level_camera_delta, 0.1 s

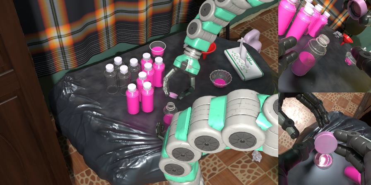R 95 1002 910, -40 76 -50, -89 -20 41, 24, tips 0 -21 145, 12 20 146, -12 20 146. L 88 1075 849, -10 13 99, 82 -55 16, 79, tips 0 49 145, 12 -48 147, -12 -48 147. Camera 1240, -2 74 68, 100 3 0

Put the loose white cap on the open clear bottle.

R500507506516493491485t500518493i500484495m500486495 L506519506492499516501t500500500i500500500m500500500
